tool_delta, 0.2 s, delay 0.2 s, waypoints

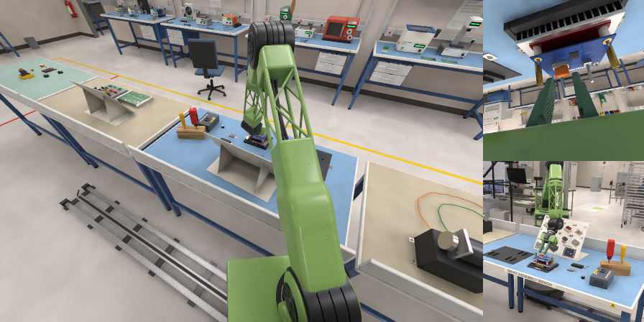R 133 768 960, 33 71 62, -89 0 47, 31. Base. Camera 852, 0 74 68, 100 0 0

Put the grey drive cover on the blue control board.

R474508482500499501517 B500500500
